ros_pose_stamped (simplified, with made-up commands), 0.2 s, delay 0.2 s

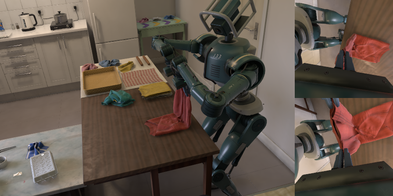R 290 -52 1002, -28 18 -94, 96 1 -29, 4. L 293 79 1002, -27 -17 -95, 96 -1 -28, 5. Base. Camera 743 1225 1656, -17 -86 -48, -97 24 -9
right_pose: {position: {x: 0.2902, y: -0.0519, z: 1.0022}, orientation: {x: -0.703, y: -0.691, z: 0.039, w: 0.164}}
right_gripper: {position: 0.0045}
left_pose: {position: {x: 0.2926, y: 0.0792, z: 1.0016}, orientation: {x: -0.692, y: -0.704, z: 0.157, w: 0.040}}
left_gripper: {position: 0.0054}
base: {forward: 0.0000, left: 0.0000, turn_left: 0.000}

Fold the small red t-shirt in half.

right_pose: {position: {x: 0.3235, y: -0.0516, z: 0.9850}, orientation: {x: -0.703, y: -0.687, z: 0.054, w: 0.179}}
right_gripper: {position: 0.0061}
left_pose: {position: {x: 0.3261, y: 0.0797, z: 0.9848}, orientation: {x: -0.688, y: -0.703, z: 0.169, w: 0.056}}
left_gripper: {position: 0.0069}
base: {forward: -0.0001, left: -0.0002, turn_left: 0.000}
